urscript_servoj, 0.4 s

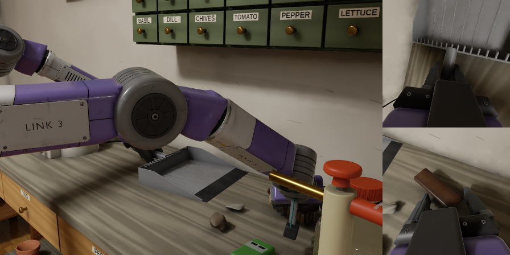R joints 16 74 -15 43 61 33 -102, 748 -291 31, 70 32 -64, 52 -84 14, 84. L joints 15 65 18 63 -47 25 -60, 711 190 41, 53 -13 -83, -84 -21 -50, 35. Torso joints 258. Camera 37 -693 403, 66 71 -24, 73 -69 0
servoj([0.2784, 1.2902, -0.2544, 0.7486, 1.0568, 0.5835, -1.7841]) # right
rq_move(27) # right
servoj([0.2655, 1.1383, 0.3065, 1.0913, -0.8188, 0.4403, -1.0450]) # left
rq_move(159) # left
set_torso([0.258])

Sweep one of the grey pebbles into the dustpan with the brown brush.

servoj([0.2948, 1.1794, -0.1677, 0.9792, 1.1094, 0.5322, -1.9047]) # right
rq_move(54) # right
servoj([0.2655, 1.1391, 0.3069, 1.0900, -0.8185, 0.4410, -1.0458]) # left
rq_move(254) # left
